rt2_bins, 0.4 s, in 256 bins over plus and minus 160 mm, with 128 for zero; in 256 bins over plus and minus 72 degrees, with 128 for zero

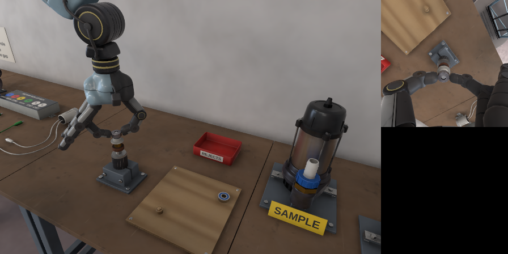R 490 -103 914, -1 -1 -100, -79 62 0, 23, tips 0 -26 157, 30 124 157, 0 20 160, -30 120 161. Camera 83 -557 1274, 76 42 -50, 50 -87 3

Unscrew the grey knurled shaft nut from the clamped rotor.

0 128 128 128 128 128 138 245 128 133 126 128 120 134 128 120 125 128 119 136
